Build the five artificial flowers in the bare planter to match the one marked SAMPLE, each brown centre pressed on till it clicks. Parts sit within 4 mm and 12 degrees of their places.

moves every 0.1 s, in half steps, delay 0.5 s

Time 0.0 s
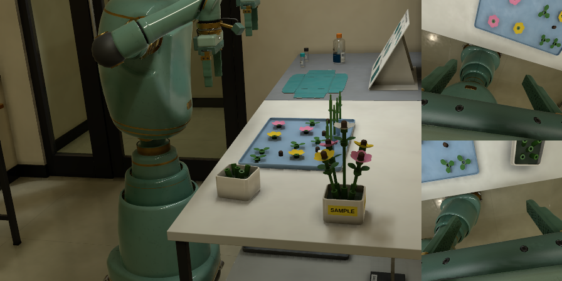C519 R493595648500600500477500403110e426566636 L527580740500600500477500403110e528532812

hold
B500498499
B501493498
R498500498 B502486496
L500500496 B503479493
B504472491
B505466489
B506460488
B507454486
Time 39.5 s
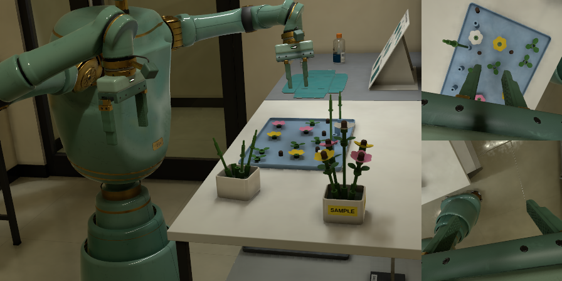C519 R447595543500600500457500410110e379566545 L559615686502595470401507514036e525572766

L572518580500494502500
L570522578498494502500
L561524569
L552526557500496500500
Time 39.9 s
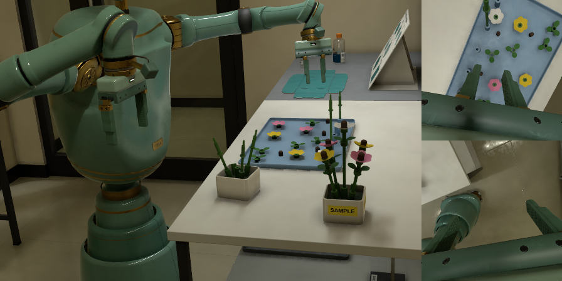C519 R447595544500600500457500410110e379566545 L575617704499594467401503510036e523574770

L536526537500496500500
L522526522
L511518509
L504508504
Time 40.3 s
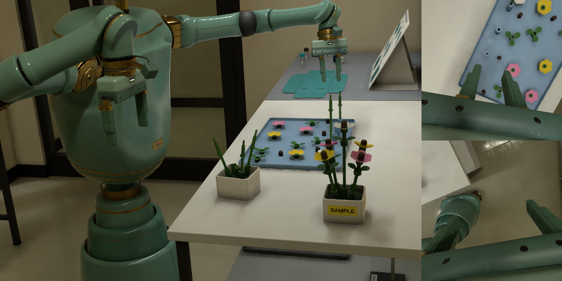C519 R447595544500600500457500410110e379566545 L590622720498594466400500506036e524576768

hold
hold
hold
hold
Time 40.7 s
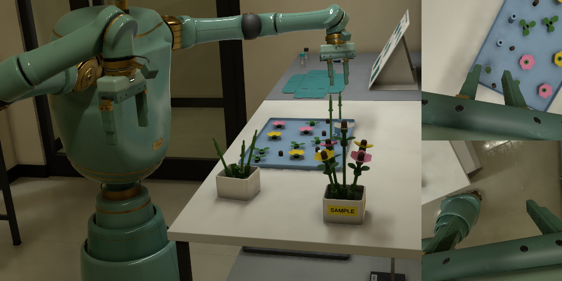C519 R447595543500600500457500410110e379566545 L595627726498594465400500505036e526578764

L500498498
hold
hold
hold
L498508500500500502500
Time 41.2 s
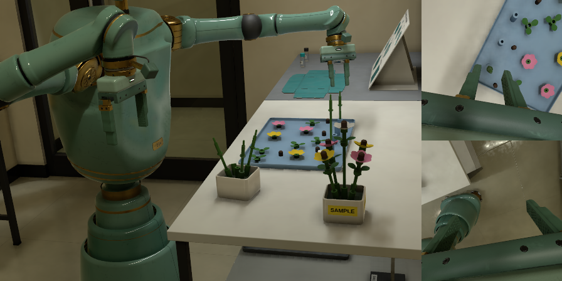C519 R447595543500600500457500410110e379566545 L595628726499594466400500505036e526578764

L498520500
L498542500
L498556500
L500554500
L500544500
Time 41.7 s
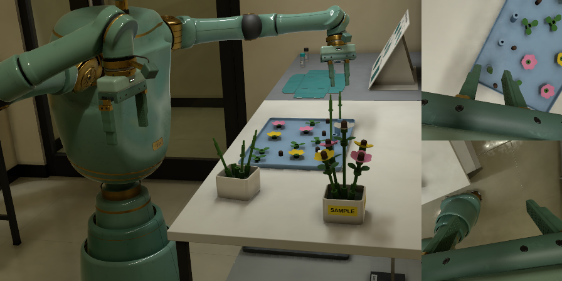C519 R447595544500600500457500410110e379566545 L595628726498594466400500505036e526578764

L498526500
L498510500
hold
hold
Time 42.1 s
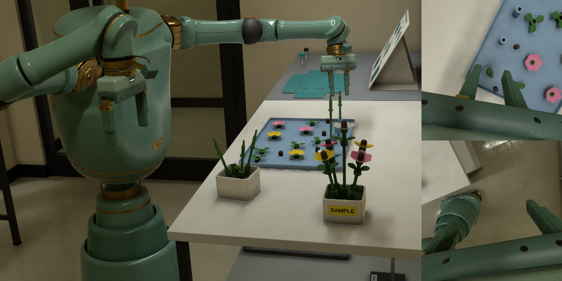C519 R447595544500600500457500410110e379566545 L595637726498594466400499505036e526582763

L500500502500500500465
hold
hold
hold
hold
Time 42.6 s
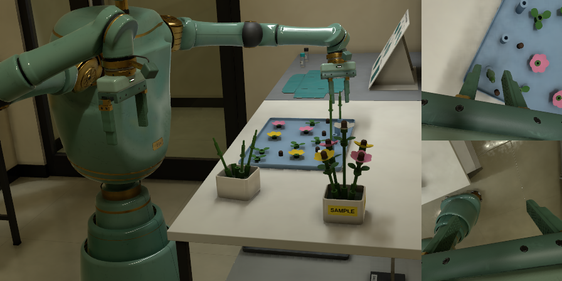C519 R447595543500600500457500410110e379566545 L595642726498594466400499505036e526584762

hold
L498484500
L498466500
L500450500
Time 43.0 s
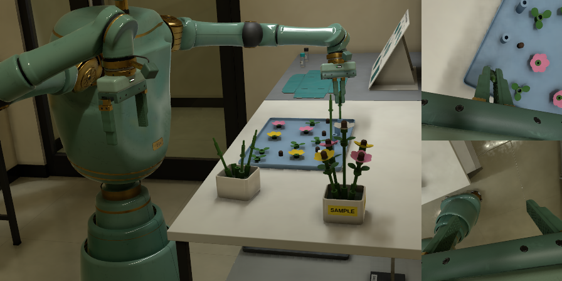C519 R447595543500600500457500410110e379566545 L595642726498594466400499505008e526584762

L498442498e499470506
L485446487
L469452473498500500500
L453462452496500500500
L440466437494502499500
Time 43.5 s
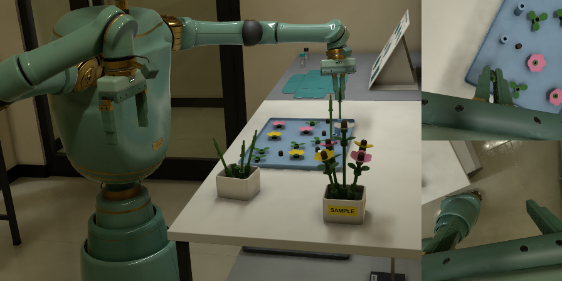C519 R447595544500600500457500410110e379566545 L595637726498594466400500505008e526583763

L429472428494502499500
L425476427494500501500
L424480423494500501500
L424480423492502499500
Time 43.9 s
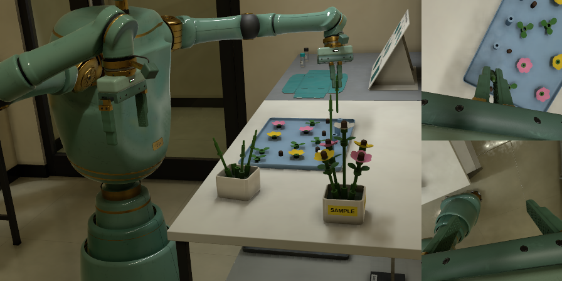C519 R447595544500600500457500410110e379566545 L589626720499594465400500504008e524577768

L424484421492502499500
L422486421492502499500e502492498
L422488421492502499500
L422486421492502499500
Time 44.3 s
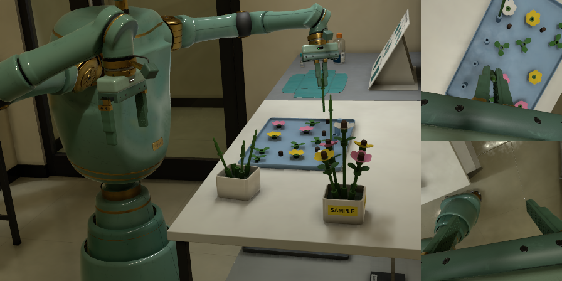C519 R447595544500600500457500410110e379566545 L574621705500592462400502504008e521577773

L424488421492502499500
L424490419492500499500
L424492421492500499500
L424494421492502499500
